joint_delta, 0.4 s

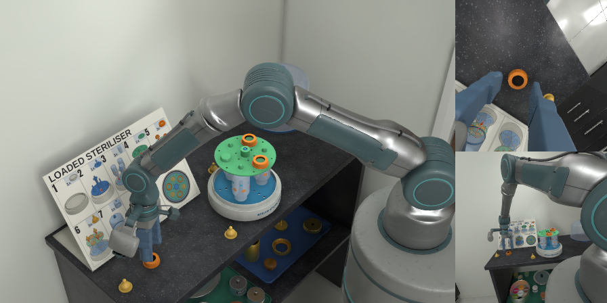R joints -31 57 79 14 44 -3, 568 379 873, -8 15 -99, -41 90 17, 52. Torso joints 246. Base. Camera -221 1066 2101, 46 -60 -65, -80 -60 -1

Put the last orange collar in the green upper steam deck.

R502509498509491487500 B500500500
